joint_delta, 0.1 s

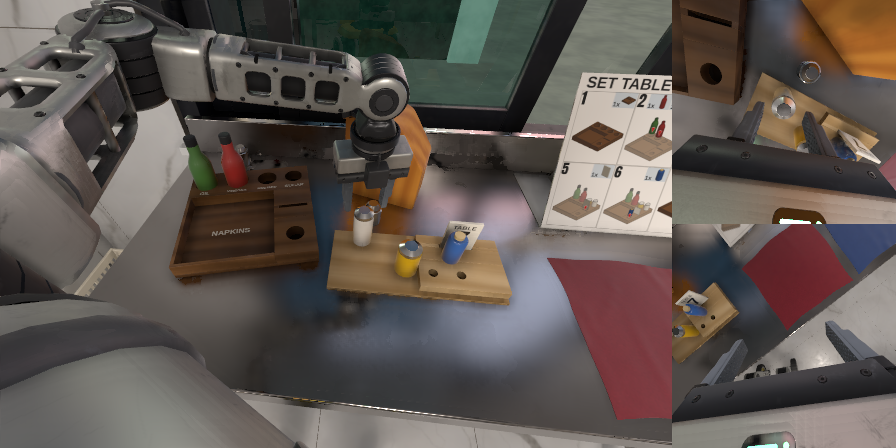R joints 132 72 -112 139 -92 82 -114, 365 -247 255, 43 0 -90, 0 -100 0, 110. L joints 93 45 -99 101 84 -83 98, 465 207 115, 8 6 -99, 66 -75 0, 54. Torso joints 471. Base. Head 32 47. Camera 107 43 474, 58 36 -73, 54 -84 0

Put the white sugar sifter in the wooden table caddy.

R499499500500499499501500 L482497475494481535502500 B500500500 E499500
